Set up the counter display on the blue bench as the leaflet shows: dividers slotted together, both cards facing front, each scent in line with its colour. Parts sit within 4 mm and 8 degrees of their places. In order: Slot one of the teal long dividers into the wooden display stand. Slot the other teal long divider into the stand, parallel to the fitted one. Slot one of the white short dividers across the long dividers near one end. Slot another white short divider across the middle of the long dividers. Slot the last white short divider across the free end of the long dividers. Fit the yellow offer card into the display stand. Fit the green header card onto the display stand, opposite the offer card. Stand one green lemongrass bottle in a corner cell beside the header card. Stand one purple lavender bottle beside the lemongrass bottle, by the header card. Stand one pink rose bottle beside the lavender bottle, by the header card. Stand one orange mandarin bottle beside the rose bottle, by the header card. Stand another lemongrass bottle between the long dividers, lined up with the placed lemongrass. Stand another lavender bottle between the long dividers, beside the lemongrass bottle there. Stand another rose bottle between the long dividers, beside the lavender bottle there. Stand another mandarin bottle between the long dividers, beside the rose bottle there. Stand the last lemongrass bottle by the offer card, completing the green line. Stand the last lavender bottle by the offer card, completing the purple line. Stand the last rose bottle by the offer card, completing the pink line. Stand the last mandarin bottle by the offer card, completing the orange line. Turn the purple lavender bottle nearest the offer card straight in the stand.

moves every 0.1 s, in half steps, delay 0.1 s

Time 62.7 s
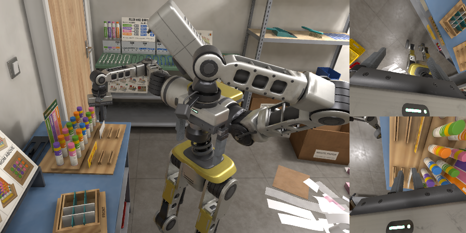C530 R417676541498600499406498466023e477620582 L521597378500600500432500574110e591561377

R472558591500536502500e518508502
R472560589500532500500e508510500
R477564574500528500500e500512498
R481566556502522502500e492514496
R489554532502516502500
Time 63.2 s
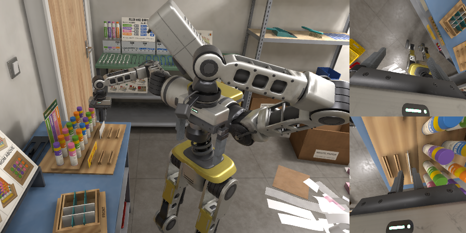C530 R411693562498600500400498494023e479622582 L521597378500600500432500574110e591561377

R494534514
R500516504500504500500
hold
R500500498
hold
hold
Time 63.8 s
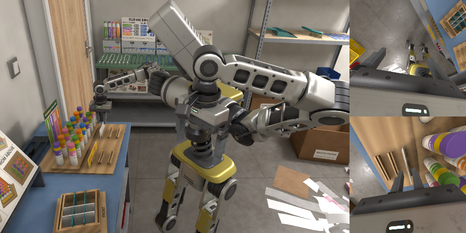C530 R410698563497600500400497498023e478623582 L521597378500600500432500574110e591561377

hold
R500508500
R500516500
R500526500
R500534500
R500530500
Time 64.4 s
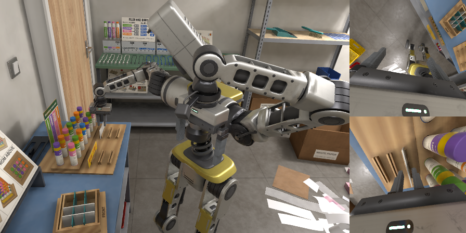C530 R410703563498600500400498498023e477624581 L521597378500600500432500574110e591561377

R500520500
R500510500
hold
hold
R502500502500500500477
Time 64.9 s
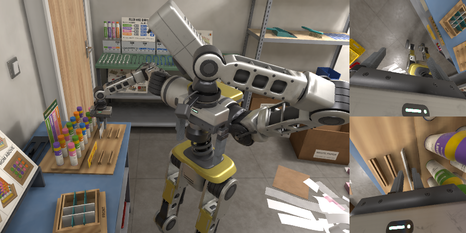C530 R410706563497600500400497498023e476624581 L521597378500600500432500574110e591561377

hold
R500500500
hold
hold
hold
R500488500
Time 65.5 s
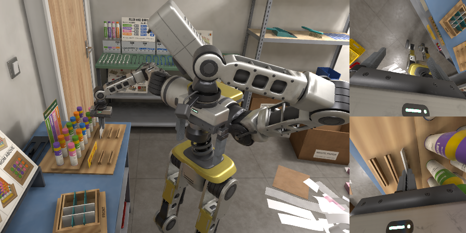C530 R410706563497600500400497498002e476624581 L521597378500600500432500574110e591561377

R502472500e514498504
R504454500e522496506
R508440500e524494506
R524424500
R540414495
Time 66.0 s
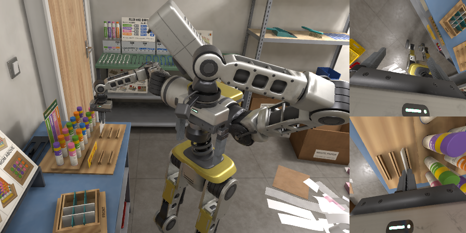C530 R412693563497600500400497498002e482622582 L521597378500600500432500574110e591561377

R542418479500498500500
R531434457500494500500e522490504
R513458426500484498500e488498500
R500480404500474498500
R492492400500468500500
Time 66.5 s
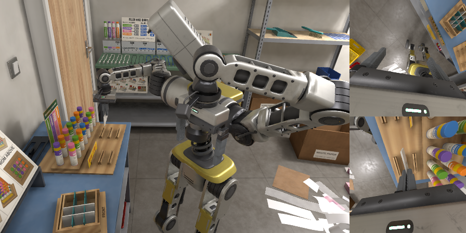C530 R419678549497600500401497487002e483619583 L521597378500600500432500574110e591561377

R492496406498464500500
R494496410498460500500e434496483
R496498410500460500500e434500481
R496498412500462500500
R496496412500462500500
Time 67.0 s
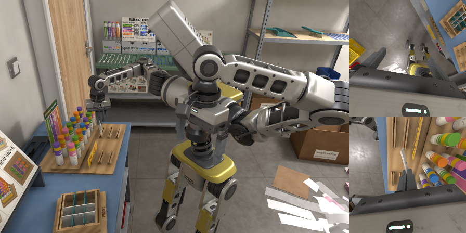C530 R417677525497600500411497454002e466617579 L521597378500600500432500574110e591560377

R498498412500460498500
R498498412500460498500
R500498414500462500500
R500496416500462500500
R500496416500462500500
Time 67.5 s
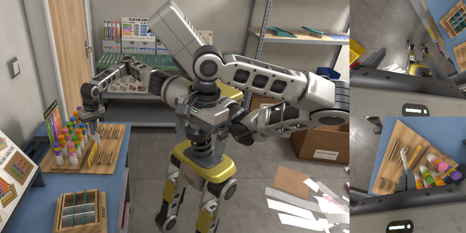C530 R417676502498600500433499425002e446613568 L521597378500600500432500574110e591561377

R500496414498462500500
R502498414498462500500
R504498416500462500500
R504498416500460500500
R504496416500460500500
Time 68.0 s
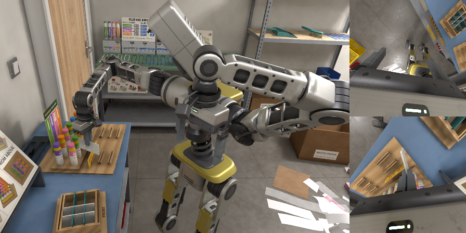C530 R417675479499600499464499407002e429609550 L521597378500600500432500574110e591561377

R506496416500462500500e458484419
R508498416500462500500e464478419
R506498414500462500500e468484415
R506496414500462500500e474492415
R508498412498462500500e480496412
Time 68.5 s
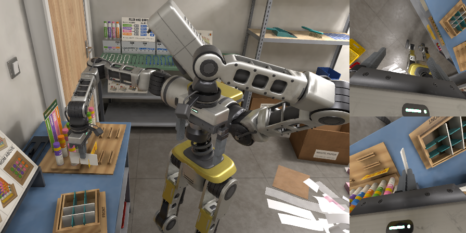C530 R419675456499600500499500400002e420605527 L521597378500600500432500574110e591560377

R508502410498462500500e488496412
R508508406500466498500
R506522408500474500500
R507544428500484500500
R505564454
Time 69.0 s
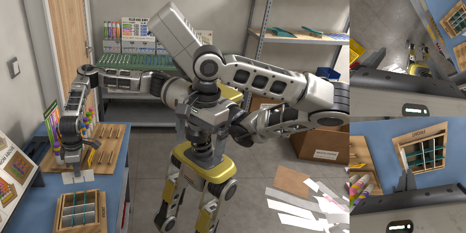C530 R421680433500600500526500403002e418607503 L521597378500600500432500574110e591561377

R500560478
R498542492
R500520498
R502508500
hold
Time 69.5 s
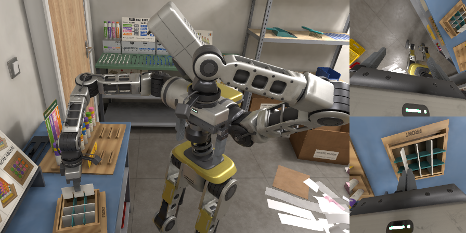C530 R421689430500600499526499403002e418612498 L521597378500600500432500574110e591561377

hold
R498506502
R498514502
R500526500
R500536500
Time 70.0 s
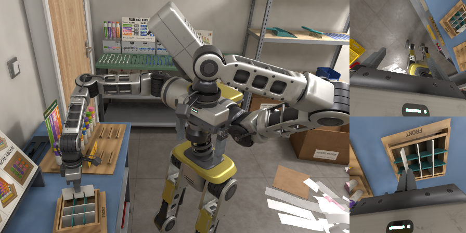C530 R421692430500600500526500403002e418613498 L521597378500600500432500574110e591561377

R500540500
R500540500498500500500
R500538500
R500534500
R500524500
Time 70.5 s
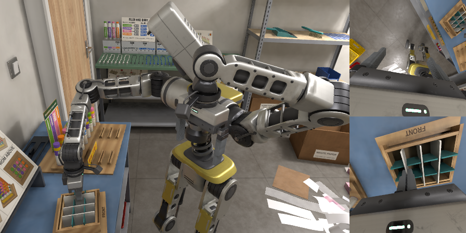C530 R421702430500600499526499403002e419619497 L521597378500600500432500574110e591561377

R500516500500500500514
hold
R500502500
hold
hold
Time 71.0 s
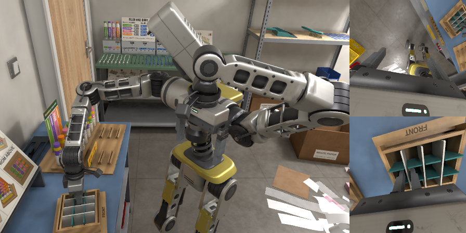C530 R421704430500600499526499403016e419620496 L521597378500600500432500574110e591561377

hold
hold
R500486500
R500470502500500502507
R498452508e494472516
